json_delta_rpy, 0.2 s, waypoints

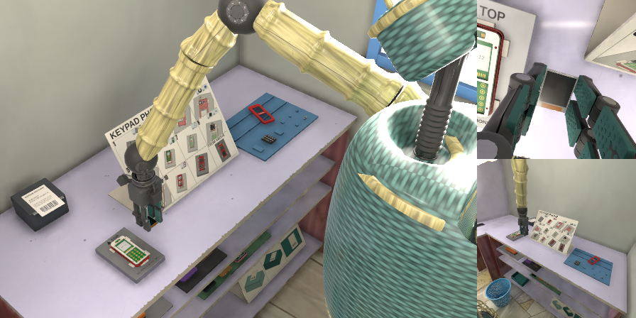R 744 45 68, 0 0 -100, -8 -100 0, 34. Camera -107 826 1264, 43 -62 -65, -82 -58 1

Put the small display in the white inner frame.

{"arm": {"position": {"x": 5.6, "y": 50.0, "z": -0.6}, "rotation": {"roll": 0.1, "pitch": 0.1, "yaw": 0.0}, "grip": 0.27}}
